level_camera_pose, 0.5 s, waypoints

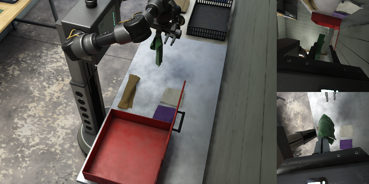R 87 1078 1328, -14 94 31, 94 23 -26, 2. L 173 1304 1513, -39 17 -90, 92 0 -40, 35. Base. Camera 1545, -2 77 64, 100 3 0
R522770582486594531594523474002 L543826628461517410592500460035 B500500500

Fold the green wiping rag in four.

R520774579480598504592520467004 B501500500
